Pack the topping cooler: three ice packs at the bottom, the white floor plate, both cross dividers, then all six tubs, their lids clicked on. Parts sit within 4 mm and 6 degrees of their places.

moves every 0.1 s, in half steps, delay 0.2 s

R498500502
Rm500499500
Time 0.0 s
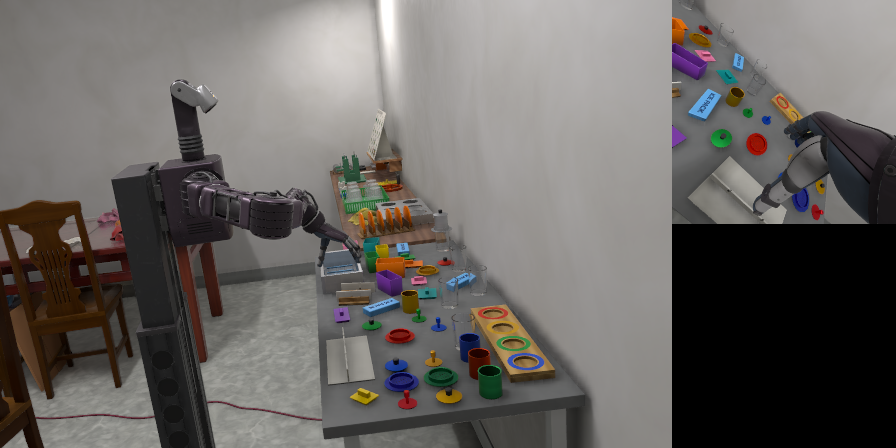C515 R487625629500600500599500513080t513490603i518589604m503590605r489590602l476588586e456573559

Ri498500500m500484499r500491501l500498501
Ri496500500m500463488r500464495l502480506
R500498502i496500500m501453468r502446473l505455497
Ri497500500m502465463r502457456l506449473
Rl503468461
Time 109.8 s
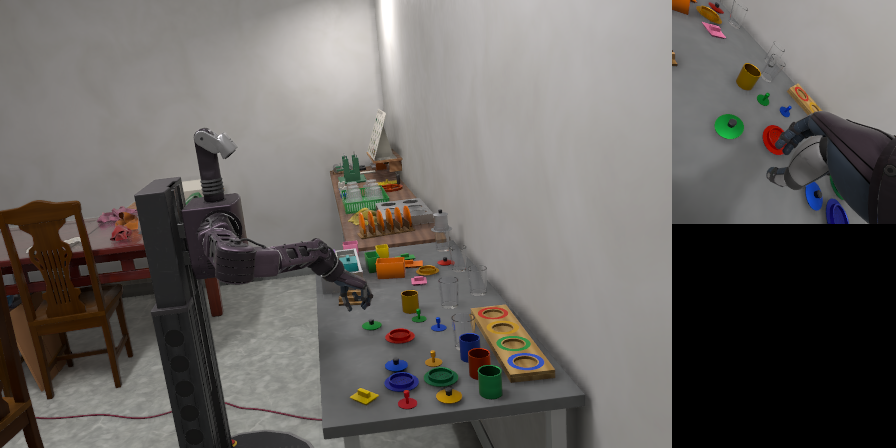C515 R496659631501600501598498519025t513520605i520558605m505558605r492533555l482533550e430601575

hold
hold
hold
R499500482500496500500
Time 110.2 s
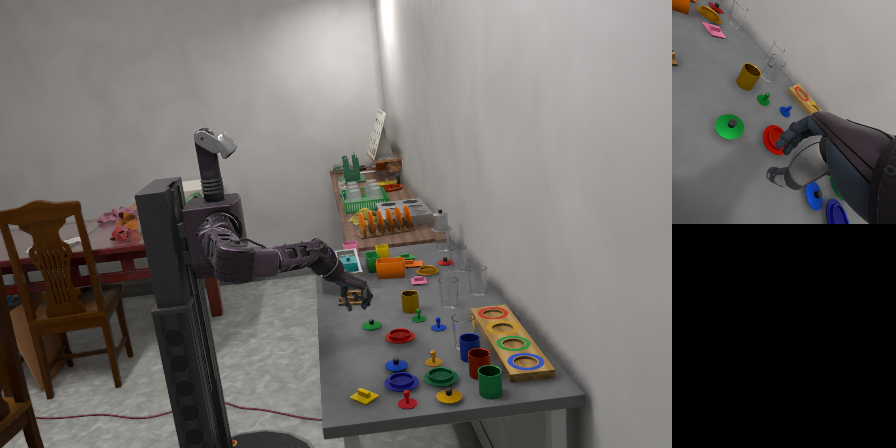C515 R496659631501600502598498519025t513520605i520558605m505558605r492533555l482533550e430601575

R499502456500490500500
R498504424500482500500
R498504402500476498500
R498506392500474498500
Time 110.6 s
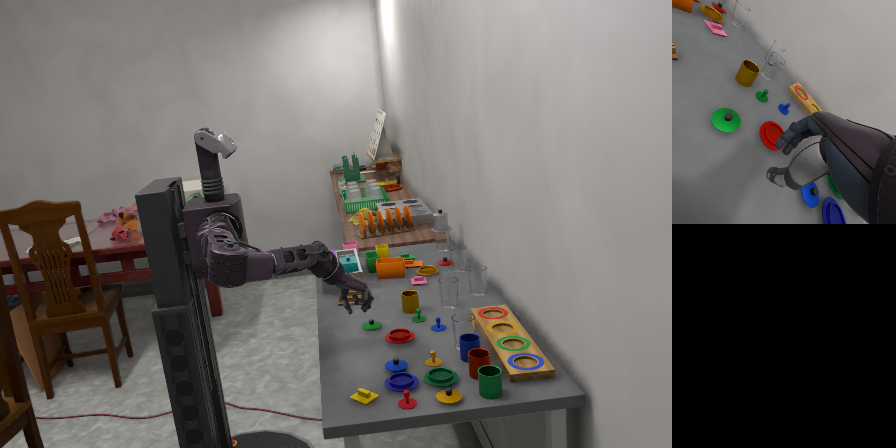C515 R496660625501600502597499524025t513520605i520558605m505558605r492533555l482533550e426603573

R499508388498472498500
R499510388498472498500
R499512390498472498500
R499512390498472500500
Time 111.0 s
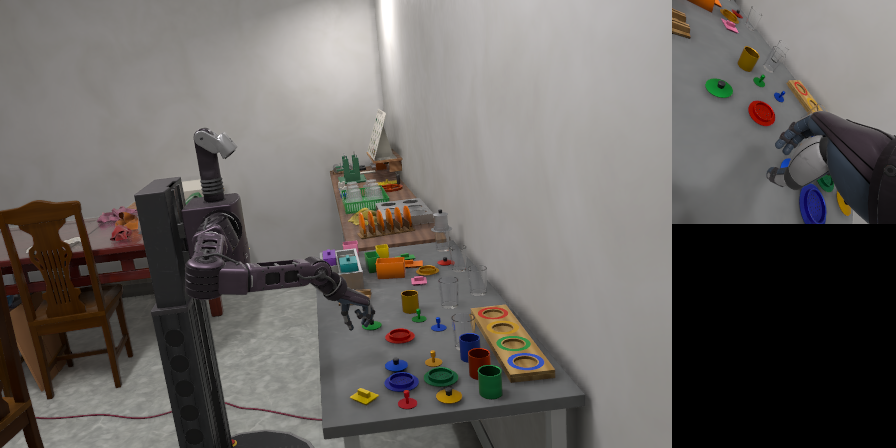C515 R496661602502600502591498541025t513520605i520558605m505558605r492533555l482533550e413607571

R499514390498472500500
R498518392498474500500
R500520394500474498500
R501524404500476498500
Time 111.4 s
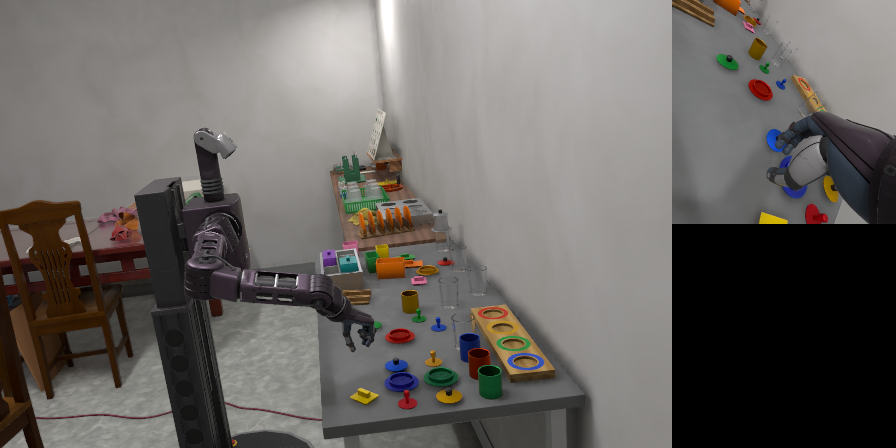C515 R495665578502600502582497557025t513520605i520558605m505558605r492533555l482533550e412607571

R500530420498480498500
R500536448496488498500
R500538474
R499528492498498500500e517520509
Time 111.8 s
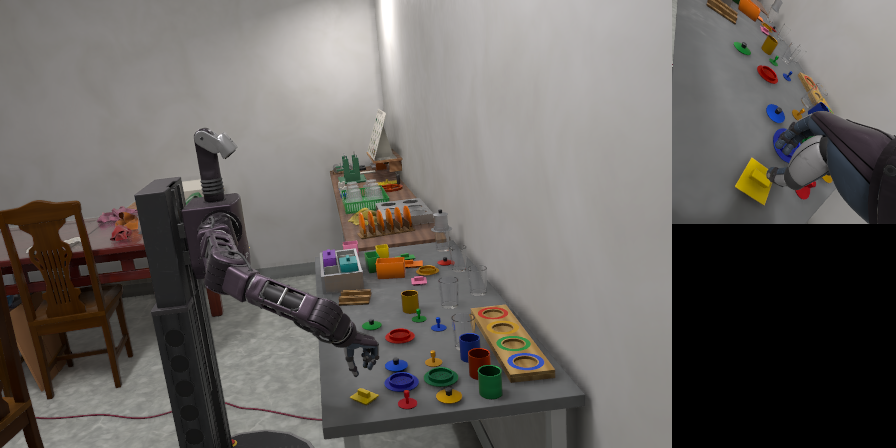C515 R495670560502600503572496569025t513520605i520558605m505558605r492533555l482533550e424606573

R498516500
hold
hold
hold
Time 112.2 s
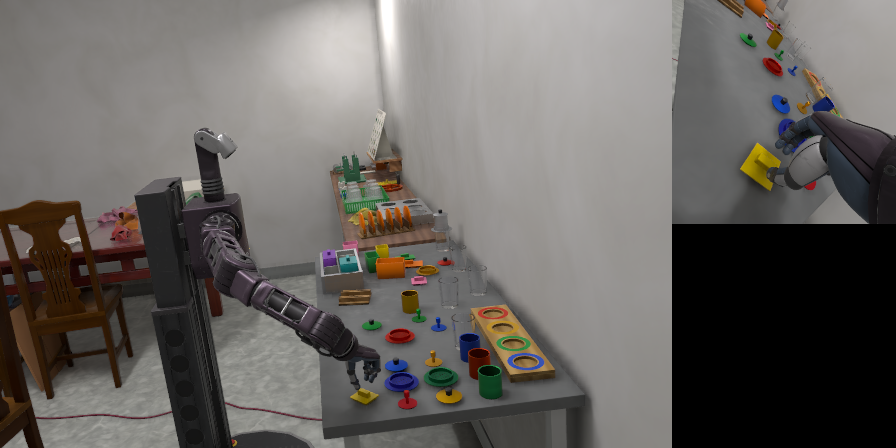C515 R495676558503600502571497570025t513520605i520558605m505558605r492533555l482533550e429609574

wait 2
R498514504
R498528506t500506500i500494500m500495500
R498530506
R498524504500500500500i500494500m500495500e510522503
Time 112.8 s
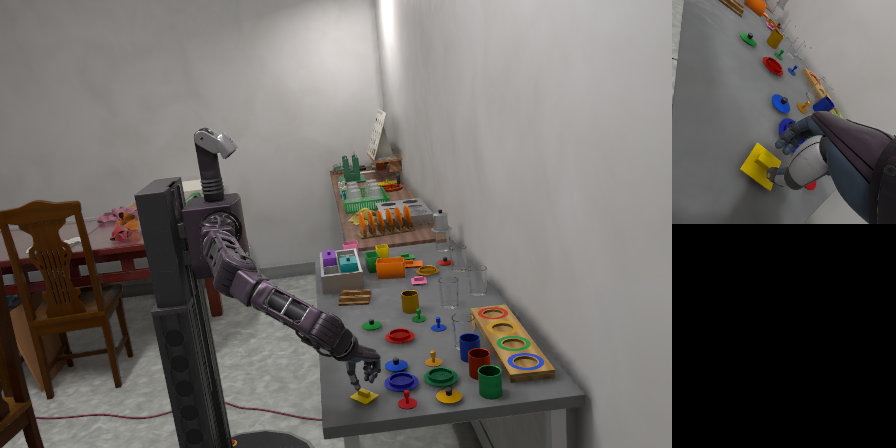C515 R495677558503600502571497570025t513520605i520558605m505558605r492533555l482533550e429610575

R498514502t500505500i500494500m500495500
Rt500505500i500494500m500495500
Rt500505500i500494500m500494500
Rt500500499i499499499m500494499
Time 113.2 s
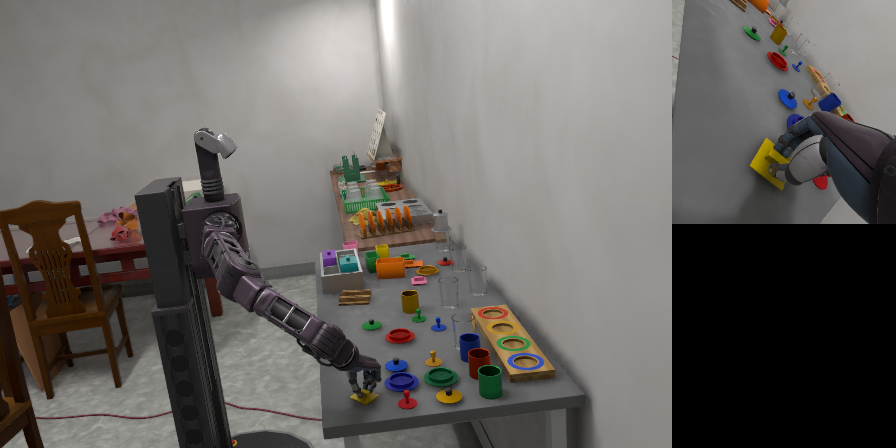C515 R495682558502600502571497570012t513527605i520551606m505552605r492533555l482533550e431613575

Rt500507498i499496499m500498499
Rt501513496i499495498m499497498r500500498l500500498
R500496502t501518494i499492497m499496497l501500498
R500488504t502516495m499494497r500500497
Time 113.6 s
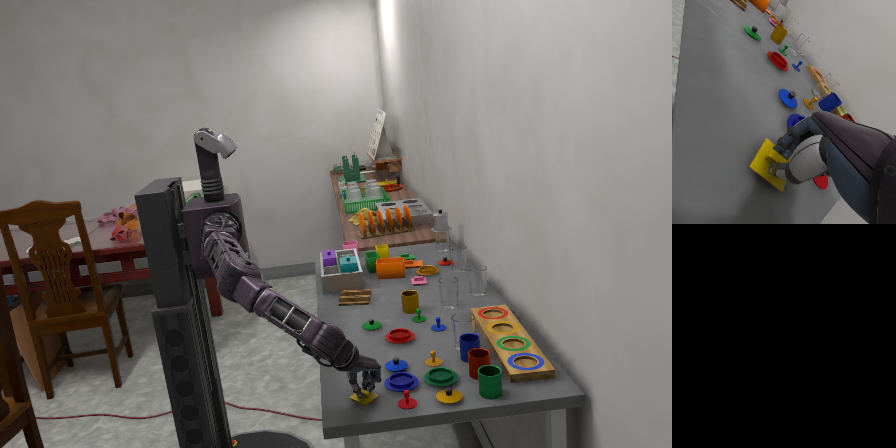C515 R495682558502600502571497570009t513527605i520548606m506548606r492533555l482533550e431613575

R500470504i498492497m500493497l501500498
R500450506r500500498
R503428518500504500500r500500498l500500498
R507416537500508500500
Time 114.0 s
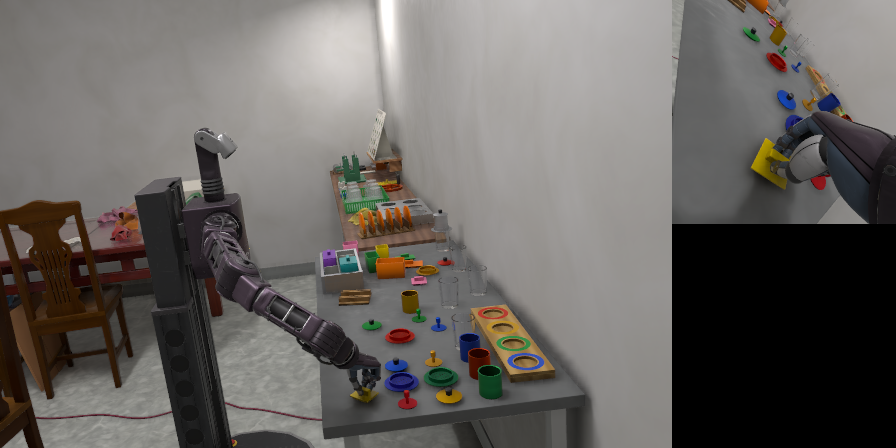C515 R495680558502600502571497570007t512529605i521548606m505549605r492533553l483533548e430612575

R515432567500518500500r500500498l500500498
R523460592500524500500
R528480608500528500500r500500498l500501498
R529490615502530500500
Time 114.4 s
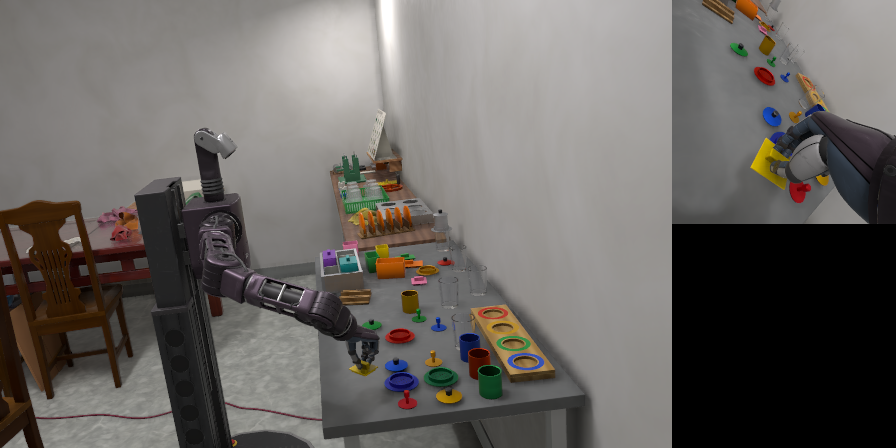C515 R497666565502600502575497566007t512529605i520548606m506549605r492533551l482533546e421607572

R529492617502530500500
R527494616502530500500r500501499l500501499
R527494616502530500500
R529496615502530500500
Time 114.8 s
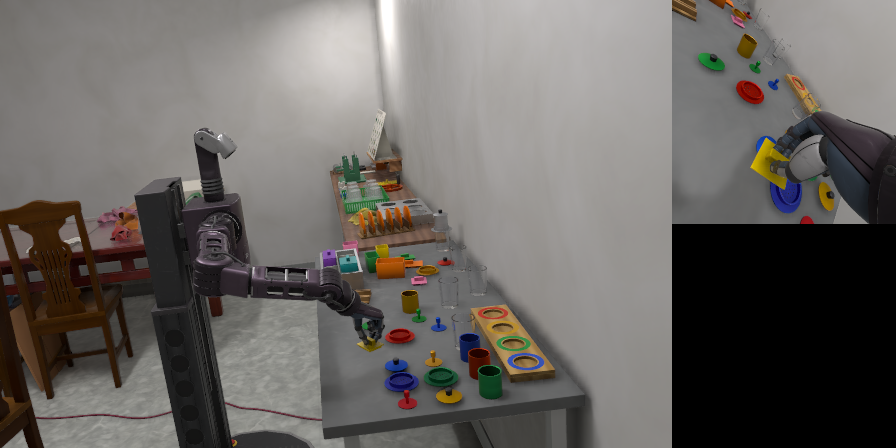C515 R503663588503600501587497549007t512529605i520548606m506549605r492533549l482534544e418606572

R529496613500532500500
R529496615500532500500r499501499e573498520
R529494615500532498500e584496531
R531492615500530498500
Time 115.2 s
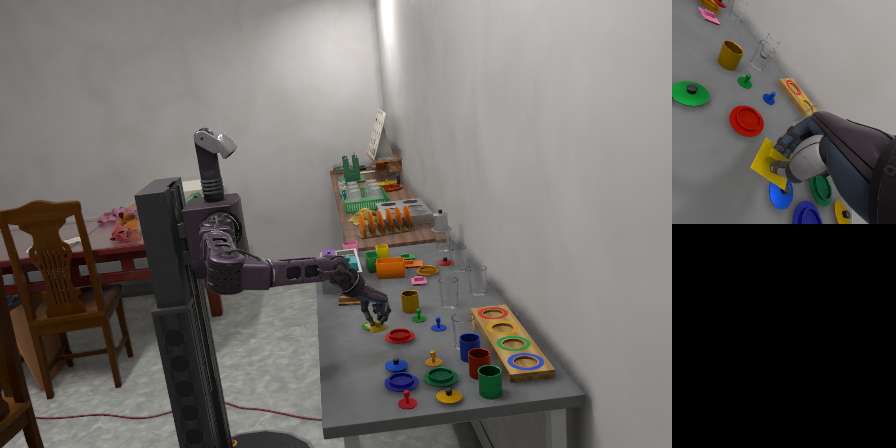C515 R508662611503600501595497530007t512529605i520548606m506549605r492534548l482535543e427606574

R529494613500530500500
R529496613502530500500
R526496602502528500500e591496565
R521496588500524498500e577492564
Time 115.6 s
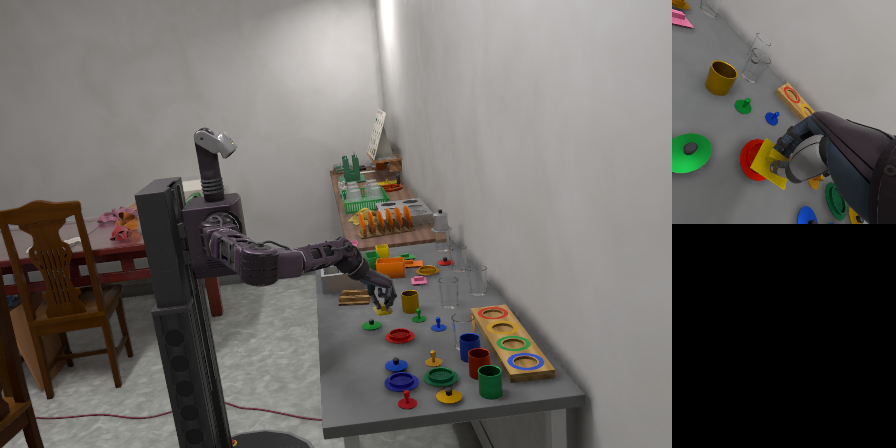C515 R515661634503600500600497509007t512529605i520548606m506549605r491535547l482535543e445606582

R515494565498518498500e556492553
R509496545500512500500e539494541
R504498522500506500500e519492520
hold
